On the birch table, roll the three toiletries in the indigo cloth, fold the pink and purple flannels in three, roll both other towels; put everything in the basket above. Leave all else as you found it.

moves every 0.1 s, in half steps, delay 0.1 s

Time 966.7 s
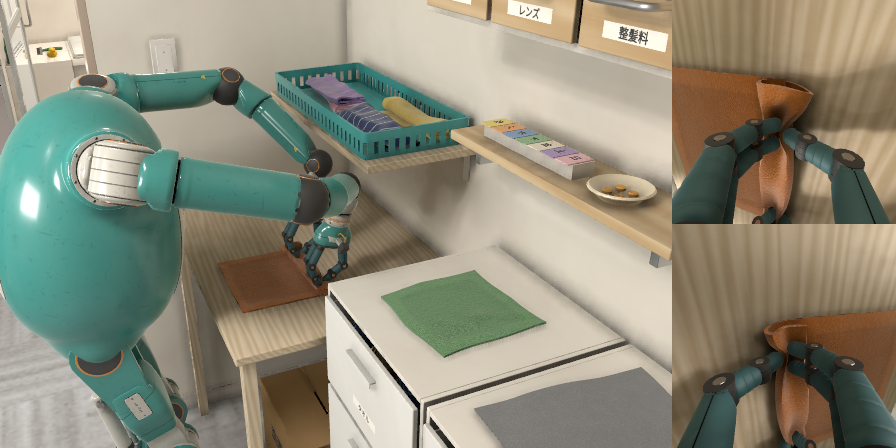C526 R489712614475597494411475463001t500492642i512511645m488510645e484632549 L475712649477597487589526537001t500508641i512490644m488489644e433613682

Li500507498
Lt500492497m500508497
R500502500501500498500t500509496 Li500508498
R500500500504500491500e507488490 L497500501503500493500i500508497m500509497
R498500499505500485500 L496500500506500483500t500491496i500509497
R496498498507500481500i500492497 L496498498508500479500
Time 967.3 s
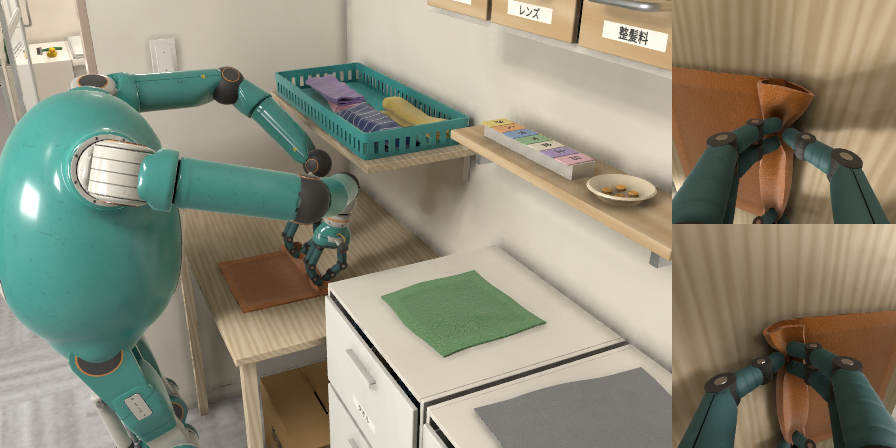C526 R489712614477597495410477463001t500492642i512511645m488510644e485631548 L475712649479597488590524538001t500507642i512490645m488489645e433612683

R495500497509500482500 L496498498509500482500m500509497
R496500498508500484500 L498498499508500484500
R499500497504500486500t500509496 L500500500504500486500
R500498500504500486500i500492497 L500498500506500487500t500490496e503476495
R502496501506500487500 L500498500506500487500m500509496
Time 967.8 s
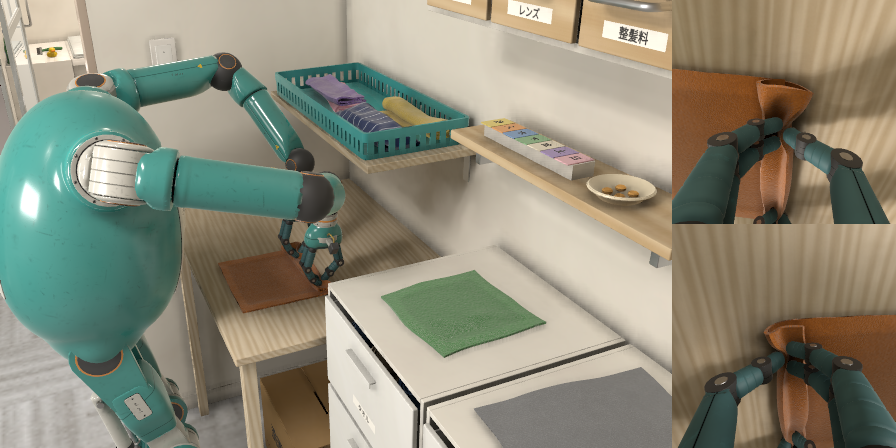C526 R488711614494600502408495462001t500492642i512510645m488510644e487628542 L474711648497600495592505539001t500508643i512491645m488490645e432602684

R503496499509500482500 L502496501509500482500m500510496
R503496499509500476500 L504496502509500476500i500509496
R504494502509500476500 L504494502509500476500t500489495
R505492503509500476500m500492497 L503494504511500477500e498486499
R507492503510500474500 L505494503511500477500e490506515
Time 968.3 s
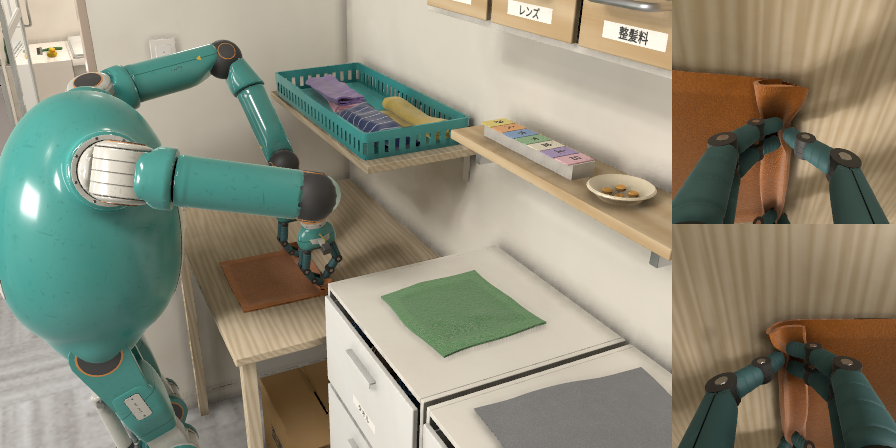C526 R490710615514599510409517463001t500492643i512510645m488509644e488626538 L475710649516599503591484538000t500508643i512490645m488489645e432595681

R505494503510500474500i500492497 L507494503510500474500i500510496e487516523
R504494502511500472500t500510496 L507492503512500470500e491518520
R504496500511500472500 L505494503512500470500
R504496500512500470500 L505496503513500468500
R505494503513500468500i500491497 L505494503514500467500
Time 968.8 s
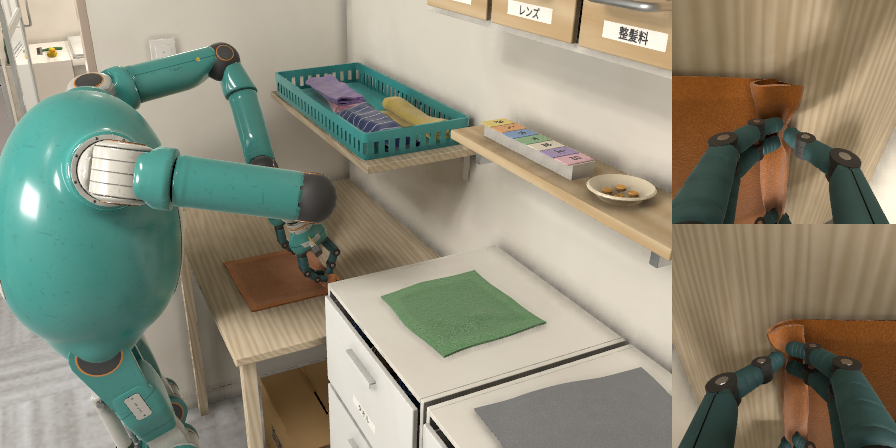C526 R492708615539590520417544466001t500492643i512510645m488509645e488627536 L477708650541590513583457534000t500508644i512491645m488490645e430601687

R501498503513500468500m500492497 L504496502513500468500
R502498501512500470500 L504496502512500470500e504532495
R502496501511500472500t500511495 L503498499513500473500
R503498499509500476500m500492497 L503498499511500477500m500510496
R502498501509500480500 L500500500508500479500e512518479
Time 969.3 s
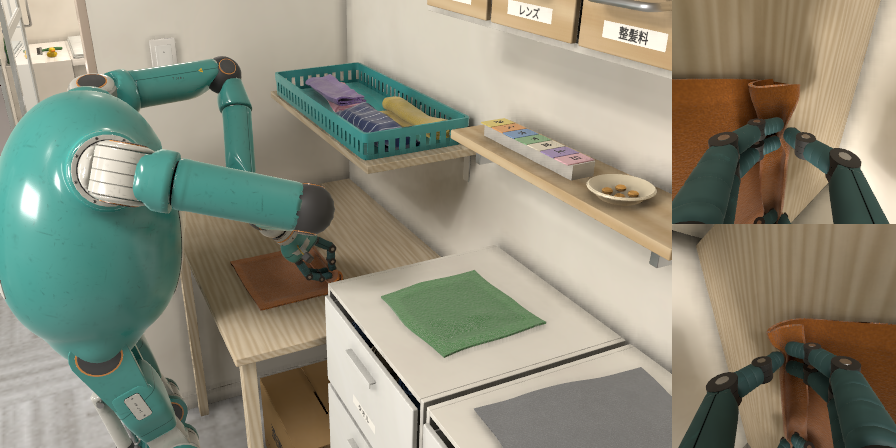C526 R493706616561574529431567472000t500492644i512510645m488509645e487632537 L479706650563575522569433529000t500508644i512492645m488490645e430608687

R501498503509500480500 L499500497508500479500e548472418
R500500500508500479500 L499500497509500480500e568448362
R502502496508500479500i500491497 L504498502510500478500e553468366
R500500500506500483500m500492497 L503496504508498484500e525494419
Rt500512494
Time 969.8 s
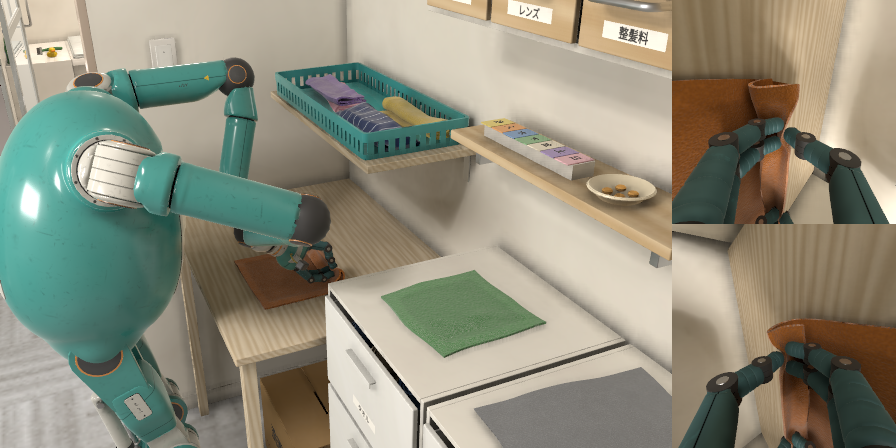C526 R494705616575557535447582479000t500491644i512509645m488509645e484639538 L480705650578557528553418521000t500508644i512492645m488490645e442603660

hold
Rm500491497
hold
R501502498 L500504500
R498506499i500491496 L498508499
